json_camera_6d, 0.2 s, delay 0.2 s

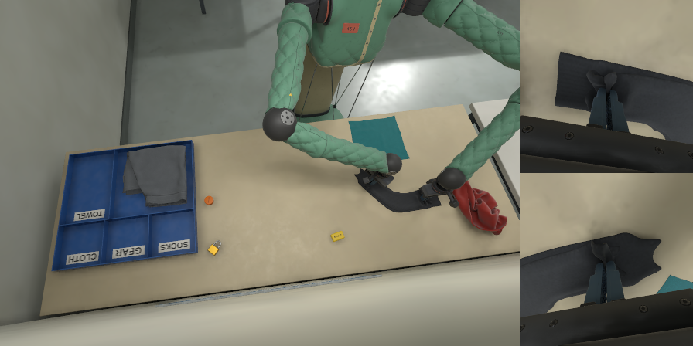R 526 42 1285, 2 37 93, -66 -69 29, 4. L 754 113 1248, 4 44 90, -99 16 -4, 4. Base. Camera 1237, -2 -37 -93
{"right": {"position": [0.526, 0.042, 1.285], "rotation": [-0.747, 0.624, -0.231, -0.665, -0.687, 0.293], "gripper": 0.004}, "left": {"position": [0.754, 0.113, 1.248], "rotation": [0.157, 0.884, -0.441, -0.987, 0.157, -0.036], "gripper": 0.004}, "base": [0.000, 0.000, 0.000]}

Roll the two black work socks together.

{"right": {"position": [0.517, 0.034, 1.290], "rotation": [-0.746, 0.624, -0.231, -0.665, -0.686, 0.294], "gripper": 0.041}, "left": {"position": [0.768, 0.112, 1.251], "rotation": [0.157, 0.885, -0.439, -0.987, 0.157, -0.036], "gripper": 0.043}, "base": [0.000, 0.000, 0.000]}
